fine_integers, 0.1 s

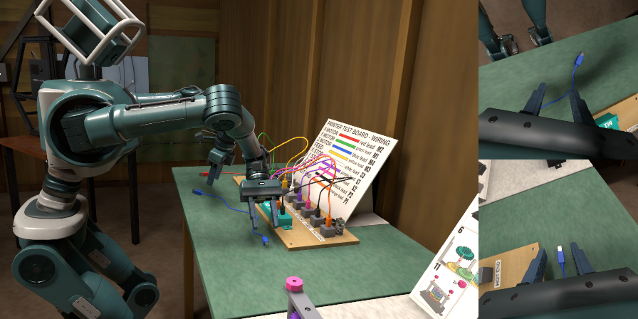R 476 -263 58, -5 -70 -71, -100 9 -2, 44. L 397 53 88, -20 28 -94, 55 82 13, 44. Base. Camera 169 -1109 467, 25 93 -25, 97 -25 3
47617,-26278,5780,16760,-18444,7041,4400,39659,5323,8776,-7987,-27339,-3149,4400,0,0,0

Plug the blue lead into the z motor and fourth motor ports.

47671,-26218,5349,16939,-17958,7109,4400,37440,10822,6505,-8965,-23821,-3718,4400,0,-2,0
